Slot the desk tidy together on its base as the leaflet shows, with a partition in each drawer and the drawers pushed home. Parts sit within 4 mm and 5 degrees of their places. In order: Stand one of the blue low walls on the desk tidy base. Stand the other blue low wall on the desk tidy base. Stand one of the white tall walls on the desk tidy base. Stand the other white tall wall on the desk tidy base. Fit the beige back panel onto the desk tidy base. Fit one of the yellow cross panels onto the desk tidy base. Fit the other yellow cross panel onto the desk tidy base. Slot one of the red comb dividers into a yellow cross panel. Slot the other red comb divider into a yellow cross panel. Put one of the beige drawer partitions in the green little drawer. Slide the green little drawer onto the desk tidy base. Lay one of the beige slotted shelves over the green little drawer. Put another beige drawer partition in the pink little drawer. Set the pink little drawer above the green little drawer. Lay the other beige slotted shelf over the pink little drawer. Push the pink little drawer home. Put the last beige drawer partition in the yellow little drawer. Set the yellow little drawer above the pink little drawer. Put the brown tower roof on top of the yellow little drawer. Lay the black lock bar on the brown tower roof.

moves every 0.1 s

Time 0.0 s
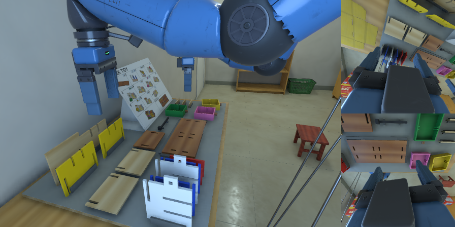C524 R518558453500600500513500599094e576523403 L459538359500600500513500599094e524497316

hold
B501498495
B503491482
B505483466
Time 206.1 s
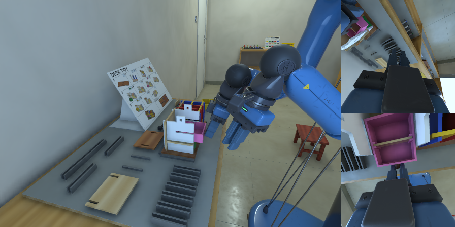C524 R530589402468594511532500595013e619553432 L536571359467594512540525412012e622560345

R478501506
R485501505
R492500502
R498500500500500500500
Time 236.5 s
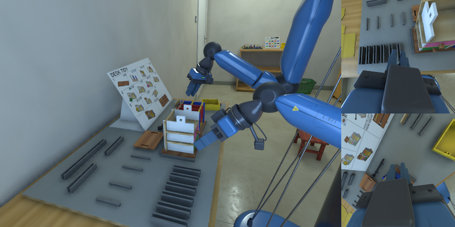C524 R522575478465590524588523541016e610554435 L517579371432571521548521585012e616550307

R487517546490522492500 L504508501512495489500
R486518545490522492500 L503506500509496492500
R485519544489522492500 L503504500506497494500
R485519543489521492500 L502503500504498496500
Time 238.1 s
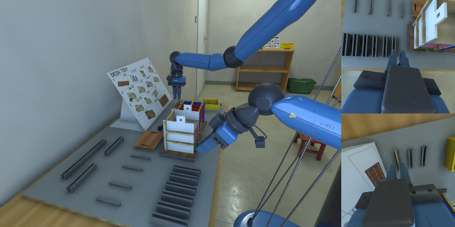C524 R509596520500600500595500468016e571530470 L518582371442577528544500590012e617550310

R501514500
R501514500
R500512500
hold
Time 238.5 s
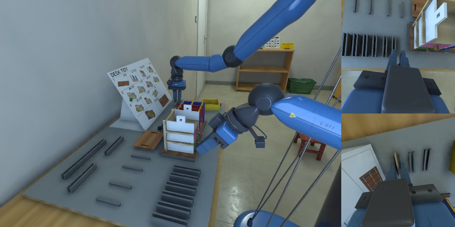C524 R509601520500600500595500468016e570530471 L518582371442577528544500590012e617550310

R500501500
hold
hold
R501500500501500500484
hold
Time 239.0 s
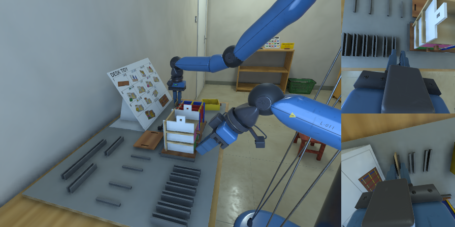C524 R509603520500600500595500468016e571530471 L518582371442577528544500590012e617550310

hold
hold
hold
hold
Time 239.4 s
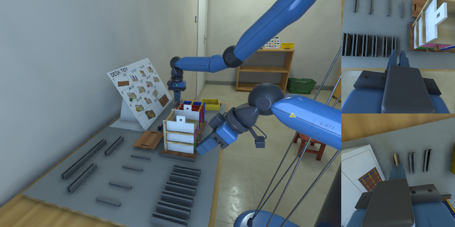C524 R509603520500600500595501468003e571530470 L518582371442577528544500590012e617550310

R501496499
R504488498
R513483496500499500500
R530484492500497501500
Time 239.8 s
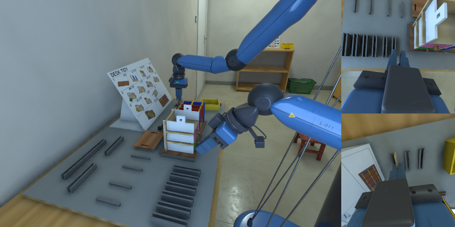C524 R513597519499600501595501469003e574533468 L518582371442577528544500590012e617550310

R544486488500495501500
R551487486500494501500
R553489486500493500500
R554493486499492498500
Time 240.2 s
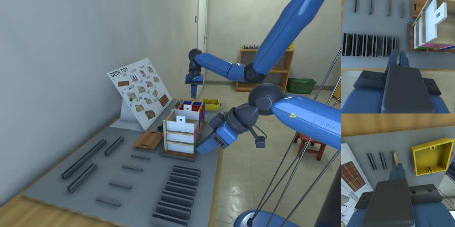C524 R535592512497600501598503478003e591546458 L519582371442576528544500590012e617550310

R553497486499493497500 L500500500
R549500487499495498500
R540502488499496498500
R524502493
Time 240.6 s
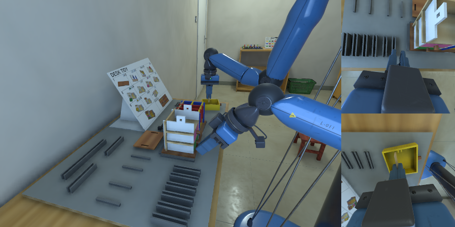C524 R554592506500600500599500486003e604552448 L519582371442576528544500590012e617550310

R509502497
R503502499
hold
R501500500
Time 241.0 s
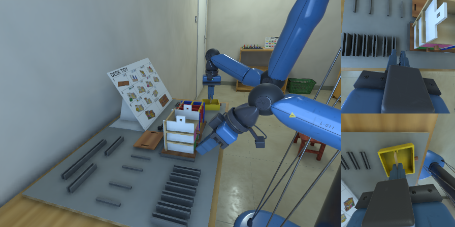C524 R555592506500600500599500486003e606552447 L518582371442577528544500590012e617550310

R501500500
hold
hold
hold
R500502500
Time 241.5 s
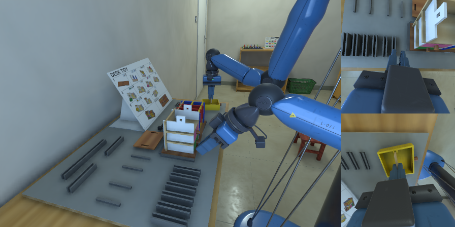C524 R556592506500600500599500486003e606552447 L519582371442577528544500590012e617550310

R500504500
R500505500
R500506500
hold
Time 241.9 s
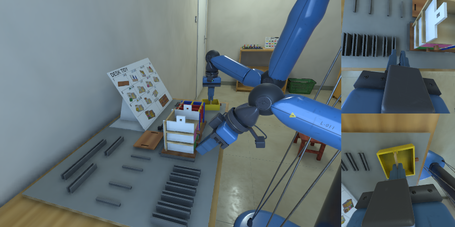C524 R556595506500600500599500486003e606552446 L518582371442577528544500590012e617550310

hold
hold
R500509500
R501516500
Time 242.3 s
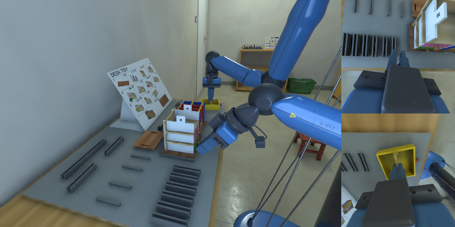C524 R556595506500600500599500486003e606553446 L518582371442577528544500590012e617550310

R501515500
R500510500
R500505499
hold
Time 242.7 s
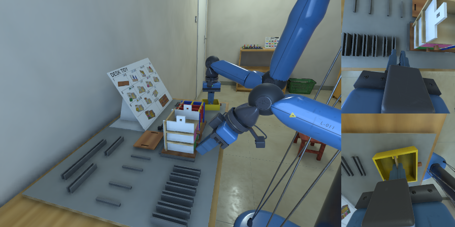C524 R556601506500600500599500486003e607553445 L518582371442577528544500590012e617550310

R500500500
hold
R500500500500500500525
hold
hold
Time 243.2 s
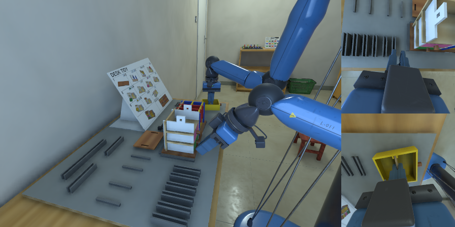C524 R556602505500600500599500486011e607553445 L518582371442577528544500590012e617550310

hold
hold
hold
R500497500500499500500
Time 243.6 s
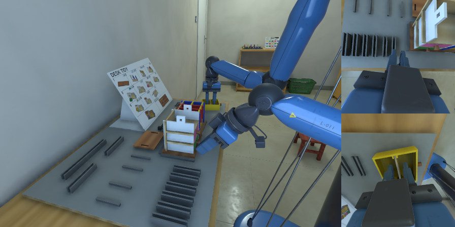C524 R556601505500600500599500486028e607553445 L518582371442577528544500590012e617550310

R500486500500496501500
R499476501501492502500
R500480501503482503500
R502489501505473504500
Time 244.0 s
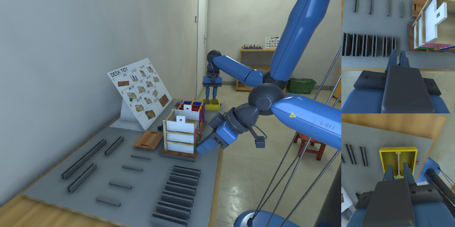C524 R556594506496600503600504507028e608553445 L518582371442577528544500590012e617550310

R506494500506470505500
R510496500506470505500
R517497499505470505500
R521497498505469505500
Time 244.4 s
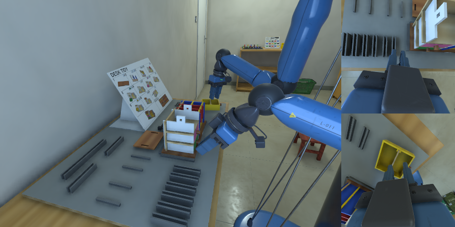C524 R562592505486599507585508552028e613554439 L518582371442577528544500590012e617550310

R524499497506469505500
R525500497507469505500
R521501497507470504500
R514501498506471504500
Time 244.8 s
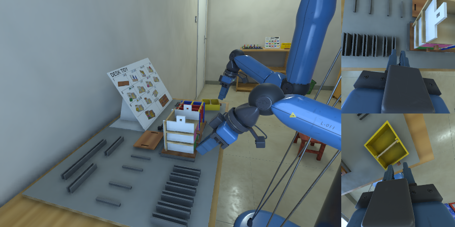C524 R571592504476597509556507582028e620555430 L519582371442576528544500590012e617550310

R508502499505474504500
R505503499505477504500
R502503499504481503500
R500502500503486502500
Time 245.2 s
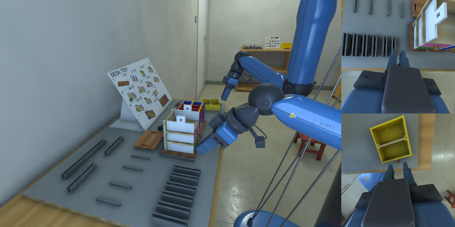C524 R573593503468595506523502597028e621555427 L518582371442577528544500590012e617550310

R500502500502491501500
R500502500501495501500
R500502500
hold
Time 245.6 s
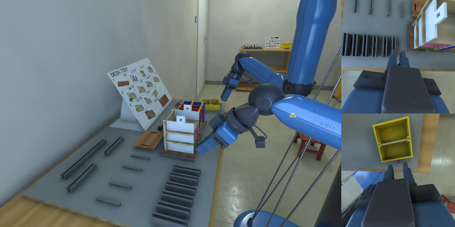C524 R573594503466594504514501599028e620555427 L518582371442577528544500590012e617550310

hold
hold
R499509499
R497519499
R497522500501500500500
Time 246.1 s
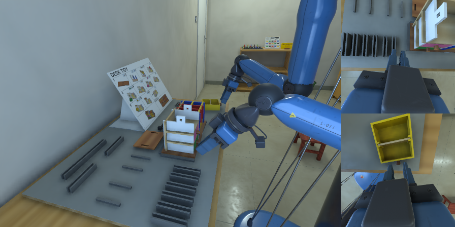C524 R572598503466594504514501599028e621555427 L519582371442577528544500590012e617550310

R497519500
R498511500
hold
hold
